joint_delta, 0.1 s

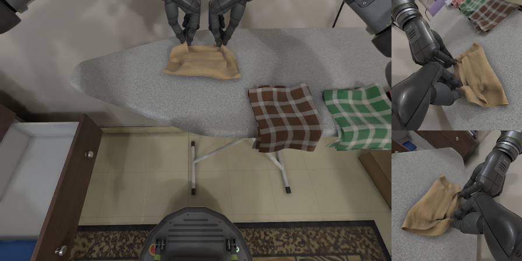R joints 104 28 -73 72 108 -78 -39, 597 -69 926, 3 -1 -100, 11 99 -1, 0, tips 15 42 126, 21 54 127, 5 46 125, -12 47 121, -28 48 109. L joints 114 23 -90 68 122 -69 -44, 602 28 925, 3 1 -100, -7 100 0, 0, tips 15 -43 124, 21 -55 127, 4 -46 124, -13 -47 122, -28 -49 109. Torso joints 147. Base. Head 0 49. Camera 179 0 1207, 48 0 -88, 0 -100 0

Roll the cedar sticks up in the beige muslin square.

R498517503538492512504500t501517494i499488496m500496498r500500500l500500500 L508526493556483533530500t502488495i499511496m500502499r500499500l500500500 E500500
